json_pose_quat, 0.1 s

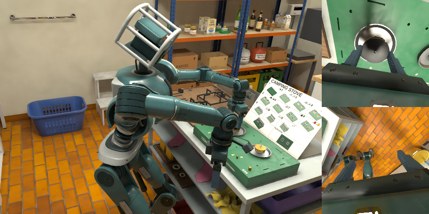R 389 -304 1036, 0 0 -100, 0 -100 0, 110. L 448 260 934, 0 0 -100, 59 -81 0, 66. Base. Camera 375 -1093 1662, -21 87 -45, 97 25 4
{"right": {"position": [0.389, -0.304, 1.036], "rotation": [0.000, -1.000, 0.000, 0.000], "gripper": 0.110}, "left": {"position": [0.448, 0.260, 0.934], "rotation": [0.001, 0.951, 0.309, 0.001], "gripper": 0.066}, "base": [0.000, 0.000, 0.000]}

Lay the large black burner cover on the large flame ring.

{"left": {"position": [0.448, 0.260, 0.925], "gripper": 0.056}}
